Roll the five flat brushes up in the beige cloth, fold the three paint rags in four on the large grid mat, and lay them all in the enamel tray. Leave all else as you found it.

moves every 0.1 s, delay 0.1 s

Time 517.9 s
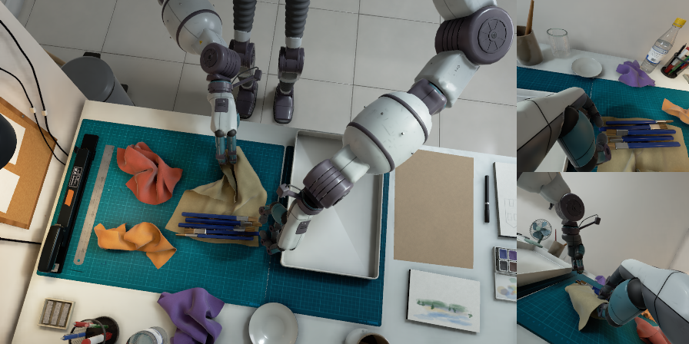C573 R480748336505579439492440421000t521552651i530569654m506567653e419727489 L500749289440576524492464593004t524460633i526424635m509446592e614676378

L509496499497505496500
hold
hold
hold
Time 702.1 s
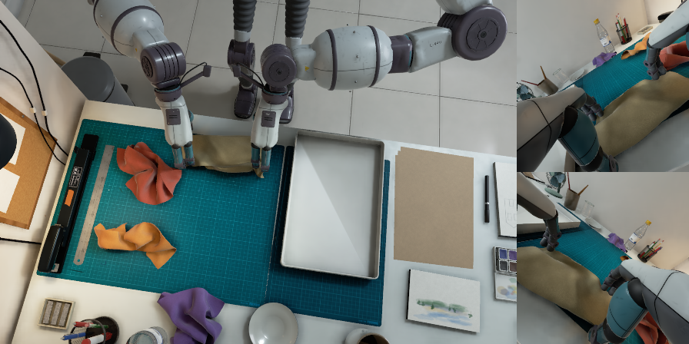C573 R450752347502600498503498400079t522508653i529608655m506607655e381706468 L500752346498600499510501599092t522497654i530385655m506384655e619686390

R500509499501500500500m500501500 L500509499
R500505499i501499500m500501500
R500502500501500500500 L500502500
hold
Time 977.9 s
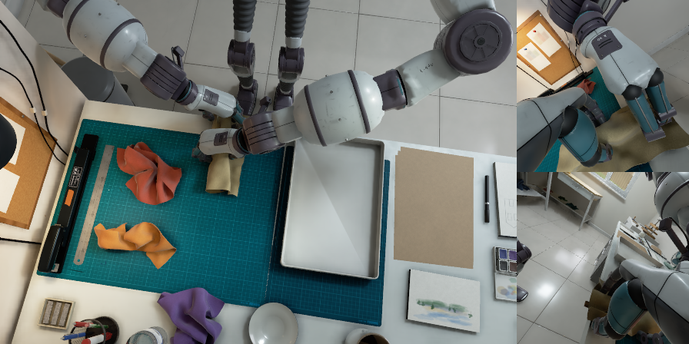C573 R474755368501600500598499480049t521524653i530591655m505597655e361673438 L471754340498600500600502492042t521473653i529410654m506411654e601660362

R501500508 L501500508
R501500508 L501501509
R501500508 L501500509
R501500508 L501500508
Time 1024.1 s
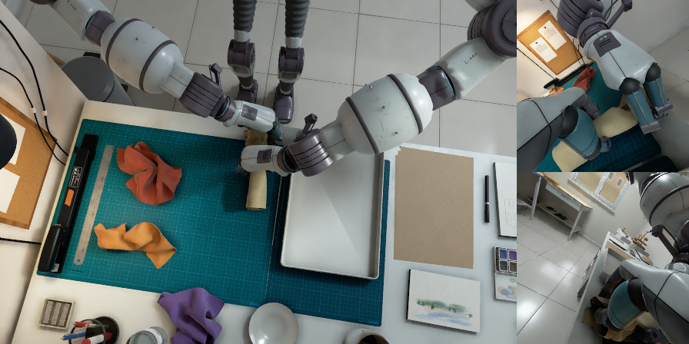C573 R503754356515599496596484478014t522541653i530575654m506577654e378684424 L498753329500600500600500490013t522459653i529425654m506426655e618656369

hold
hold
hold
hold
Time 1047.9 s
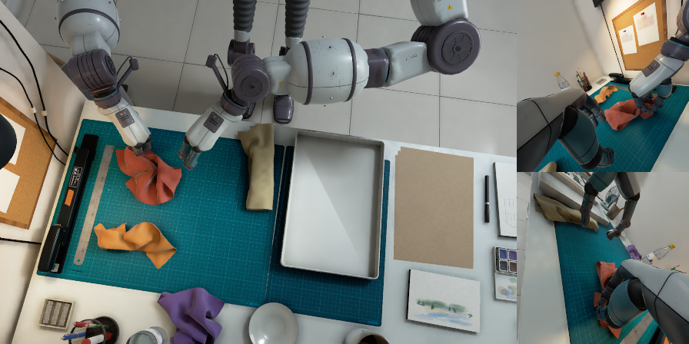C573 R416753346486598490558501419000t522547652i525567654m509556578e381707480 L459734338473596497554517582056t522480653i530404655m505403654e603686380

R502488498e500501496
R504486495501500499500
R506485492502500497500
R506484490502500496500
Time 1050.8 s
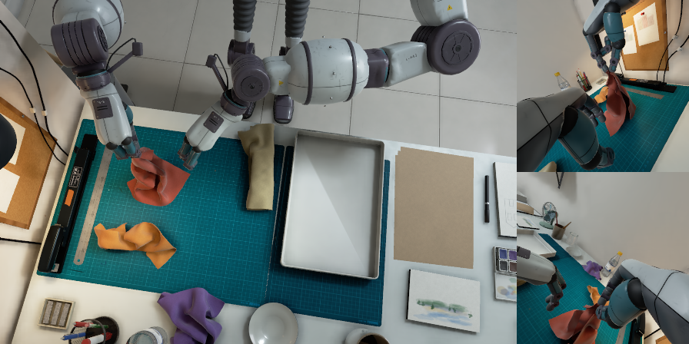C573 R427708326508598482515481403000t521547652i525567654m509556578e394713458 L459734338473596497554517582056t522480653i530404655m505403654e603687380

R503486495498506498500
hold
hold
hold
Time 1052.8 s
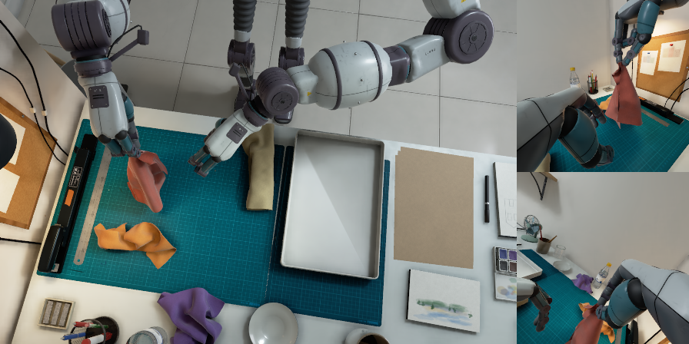C573 R432693322511596474506474404000t521547652i525567654m509556578e399714449 L463728334446584505540520590049t522476653i530407655m506406654e614690390

R506483496497500500500 L509493492506494516500t500498500i500502500e512508518
R506482496497500500500 L510493491506494516500t500494500i500505500m500501500e510510519
R507484496498500500500 L509494492506494515500t500499500i500501500m501500500e507513521
R506482496497500500500 L508493492506494515500t500496500i500502500m500502500
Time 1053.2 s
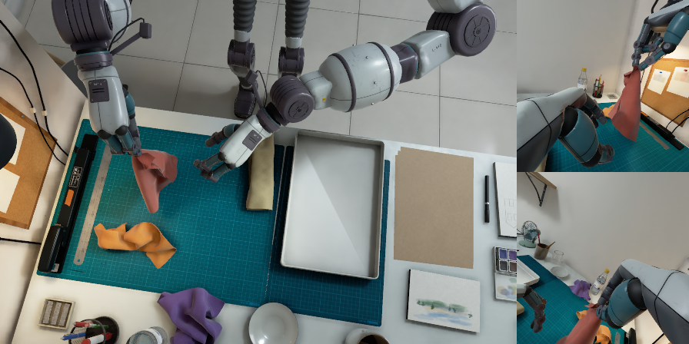C573 R435686320511595471506470405000t521547652i525567654m509556578e400713445 L466725331429570507527519594047t522475653i530409655m506407654e619693397

R506483496497500500500 L507493493507494516500t500501500i500499500m500502500
R506485497498500500500 L507496494506495515500
R504489498 L505497496504497509500
R502496499499500500500
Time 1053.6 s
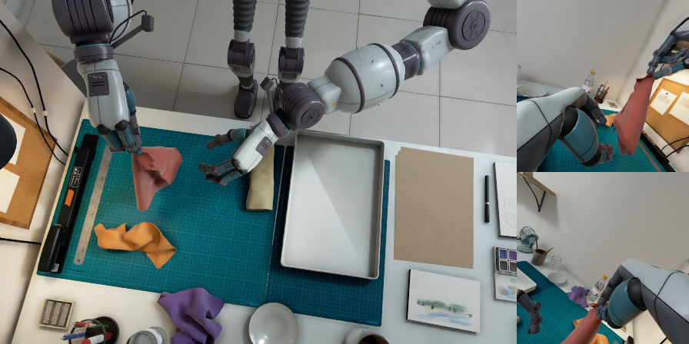C573 R438678318511594467506466406000t521547652i525567654m509556578e401712440 L469721327414551506516514598044t522474653i530410655m506409654e620699405

L500499499500499501500
hold
hold
hold
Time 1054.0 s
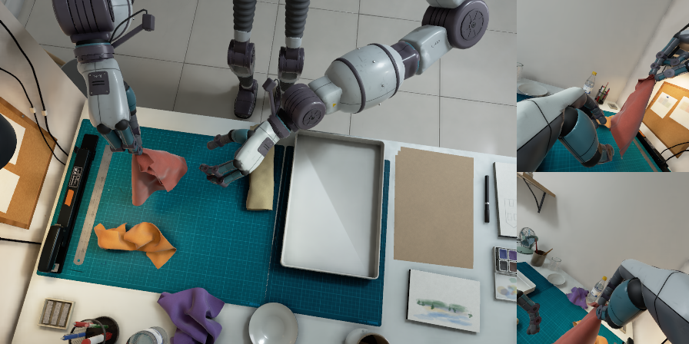C573 R438678318511594466506466406000t521547652i525567654m509556578e401712440 L469721327413549506514514598045t521474653i530410655m506409654e620700407

hold
hold
hold
hold
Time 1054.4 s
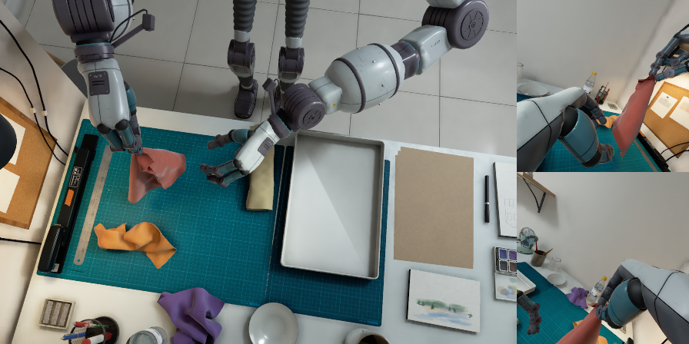C573 R438678318511594466506466406000t521547652i525567654m509556578e401712440 L469721327413549506514514598045t521474653i530410655m506409654e620700407

hold
hold
hold
hold
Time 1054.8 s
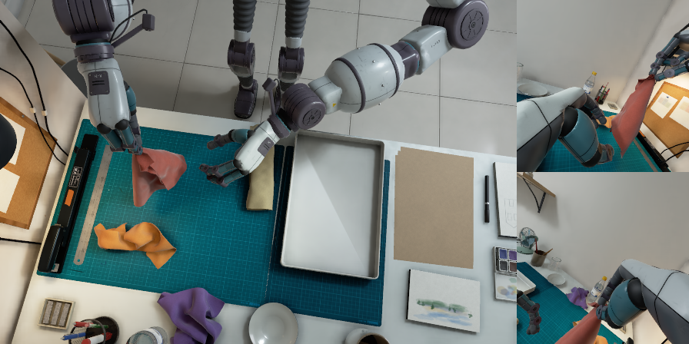C573 R438678318511594466506466406000t521547652i525567654m509556578e401712440 L469721327413549506514514598045t521474653i530410655m506409654e620700407

hold
hold
hold
hold
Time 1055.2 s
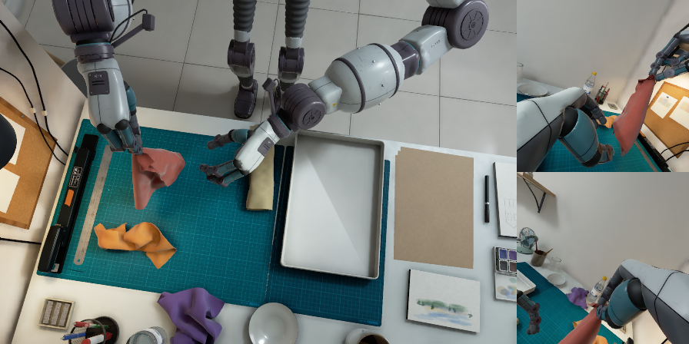C573 R438678318511594466506466406000t521547652i525567654m509556578e401712440 L469721327413549506514514598045t521474653i530410655m506409654e620700407

hold
hold
hold
hold
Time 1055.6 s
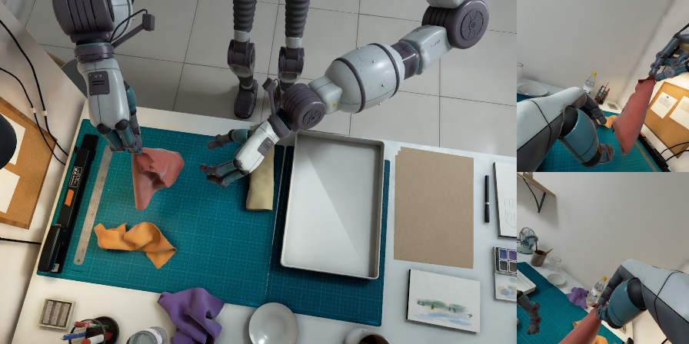C573 R438678318511594466506466406000t521547652i525567654m509556578e401712440 L469721327413549506514514598045t521474653i530410655m506409654e620700407

hold
hold
hold
hold
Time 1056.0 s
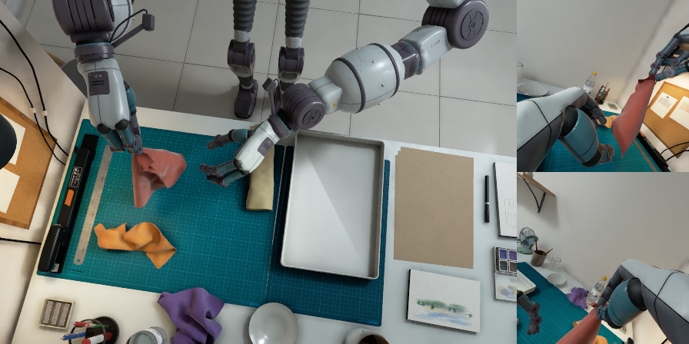C573 R438678318511594466506466406000t521547652i525567654m509556578e401712440 L469721327413549506514514598045t521474653i530410655m506409654e620700407

hold
hold
hold
hold
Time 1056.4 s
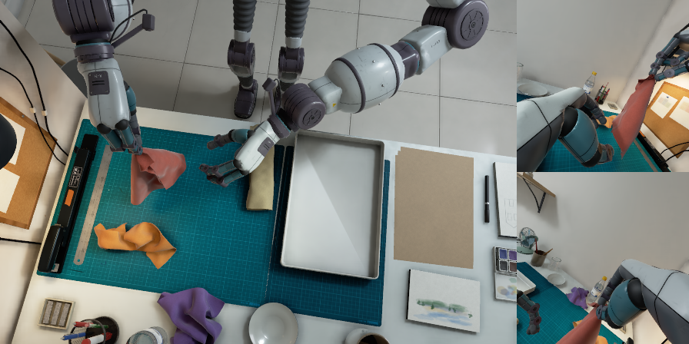C573 R438678318511594466506466406000t521547652i525567654m509556578e401712440 L469721327413549506514514598045t521474653i530410655m506409654e620700407

hold
hold
hold
hold
hold
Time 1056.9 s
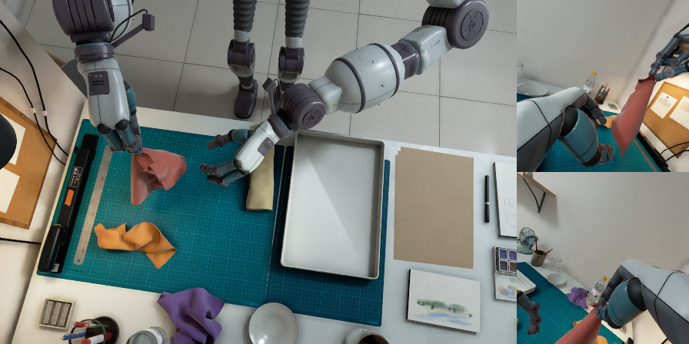C573 R438678318511594466506466406000t521547652i525567654m509556578e401712440 L469721327413549506514514598045t521474653i530410655m506409654e620700407

hold
hold
hold
hold
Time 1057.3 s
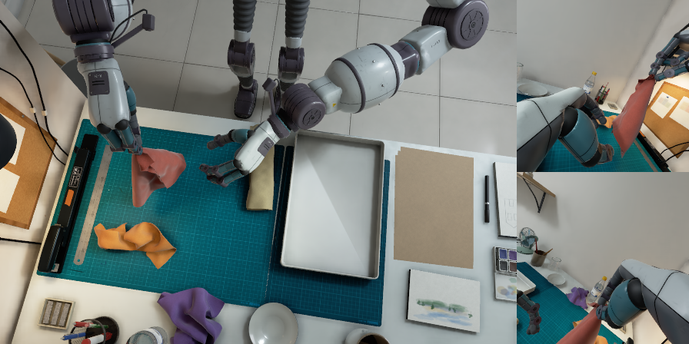C573 R438678318511594466506466406000t521547652i525567654m509556578e401712440 L469721327413549506514514598045t521474653i530410655m506409654e620700407

hold
hold
hold
hold
L494488496496501500500i500501500
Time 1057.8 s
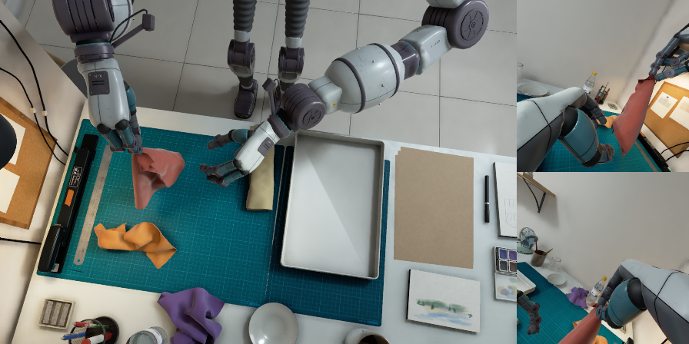C573 R438678318511594466506466406000t521547652i525567654m509556578e401712440 L469721327413549506514514598045t521474653i530410655m506409654e620700407

L488475492492502500500t500497500i500503500m500504500
L485467489490502499500m500501500
L485469489490502499500t501489498i500507498m500503499
L485469489491502500500t500499500i500502500m500502500
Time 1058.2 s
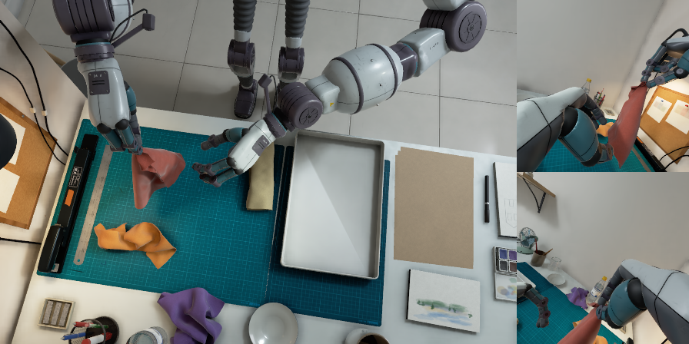C573 R438678318511594466506465406000t521547652i525567654m509556578e401712440 L465713324414550503516522596040t522473653i530412655m506411654e617699403

L486469489491502500500t500498500i500503500m500504500
L487469489490502499500t499500501e491491481
L486469490490502499500i500504500m500504500e491490481
L485469490490502500500t500497500m500504500e490490482
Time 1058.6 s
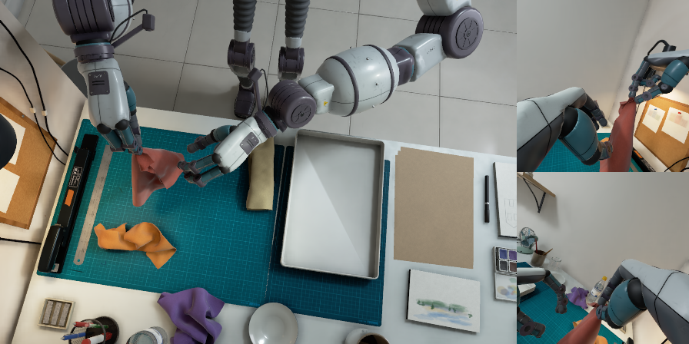C573 R438678318511594466506466406000t521547652i525567654m509556578e401712440 L460701320414551499519533592034t522469653i530415654m506414654e613696396

L485468489490502500500t500496499m500501500e489491483
L486469489490502500500t501487497i500507498m500503499
L487471490491502500500t500499500i500502500m500502500
L492481494t500501500m500500501
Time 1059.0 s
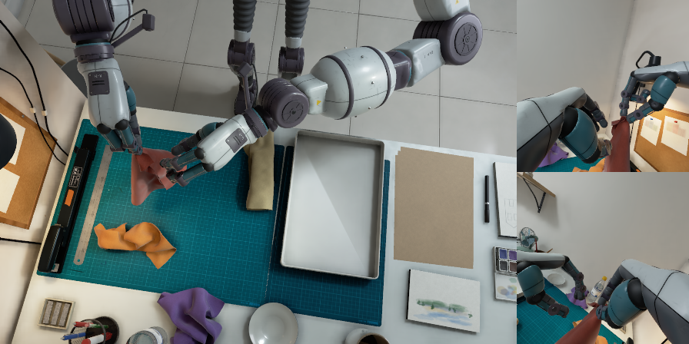C573 R438678318511594466506466406000t521547652i525567654m509556578e401712440 L453687315414551494522548585024t522463652i530420654m506417654e609692389

Lt500493498i500505499m500503499
L500500500t500501501i500500501m500502500
Lt500497500i500502500
Lt501491498i500506498m500504499
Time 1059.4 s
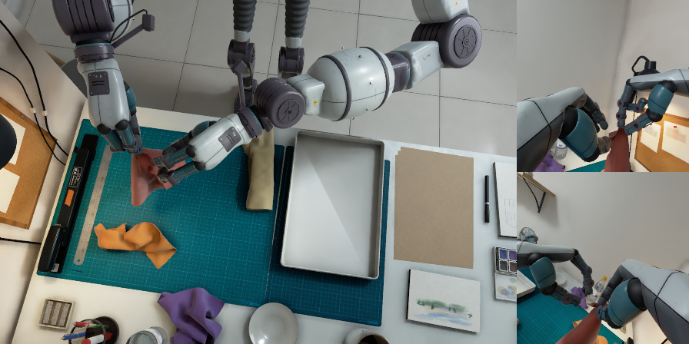C573 R438678318511594466506466406000t521547652i525567654m509556578e401712440 L451682313414551492523551583015t522458651i530424653m506421653e607691386

Lt500502501i500499500m500499500
Lt499506502i500496501m500499501
L501500499
hold
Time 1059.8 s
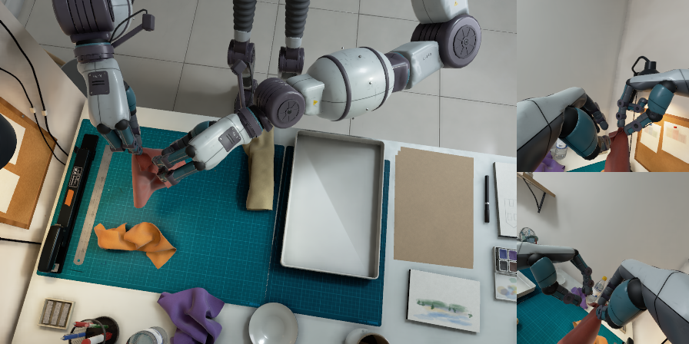C573 R438678318511594466506466406000t521547652i525567654m509556578e401712440 L451682313414551492523551583017t522459652i530423654m506421654e607691386

hold
hold
hold
L500502501495500505500m500501500
L500505501491499511500t500499500
